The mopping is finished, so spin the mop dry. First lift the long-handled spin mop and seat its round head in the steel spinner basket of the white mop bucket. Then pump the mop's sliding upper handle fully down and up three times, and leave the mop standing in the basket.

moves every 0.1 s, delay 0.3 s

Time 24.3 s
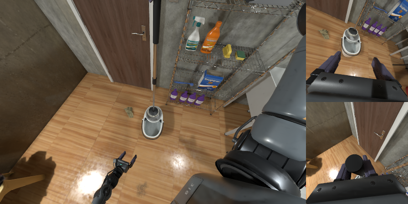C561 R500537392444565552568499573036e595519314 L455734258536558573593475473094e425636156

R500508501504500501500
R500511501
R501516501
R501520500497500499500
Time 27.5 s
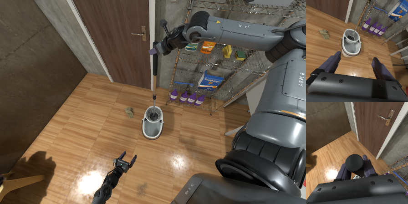C561 R500600392444564553568499573036e605545322 L455734258536558573593475473094e425636156

R501548499e480499509
R501535499e481496507
R502521498e485493504
R503498497
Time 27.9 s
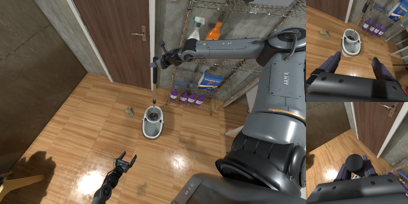C561 R499624393444564553568500573036e601550325 L455734258536558573593475473094e425636156

R503479495
R501458497
R501448500
R500445500
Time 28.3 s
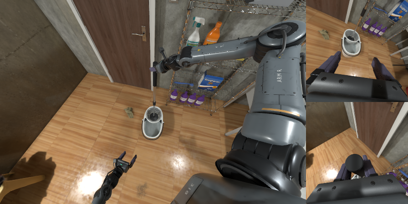C561 R500630393444564552568500573036e597546326 L455734258536558573593475473094e425636156

R500445498
R500444498
R500445499e503484491
R500449500e501486493
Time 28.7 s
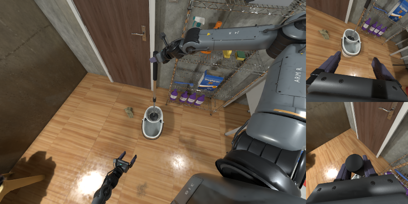C561 R500608392445565551568500573036e601539322 L455734258537558573593475473094e425636156

R500456500
R500469500
R499483500
R500508500
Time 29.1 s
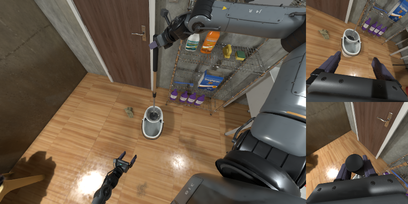C561 R500588392445565552568500573036e603531318 L455734258536558573593475473094e425636156

R500532500
R501550500
R501559500
R501563499
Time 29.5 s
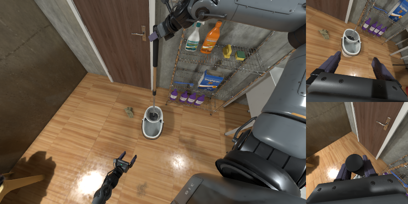C561 R500578392444565552568500573036e602529316 L455734258536558573593475473094e425636156

R501564498
R501564499e492521512
R502563499e488521513
R502557499e487518512
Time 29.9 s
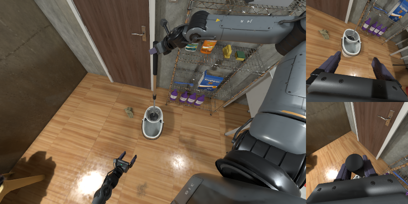C561 R500599392444564552568500573036e603536320 L455734258536558573593475473094e425636156

R502549498e487515510
R502537498e488511508
R502522498e492507505
R502498498e499498500
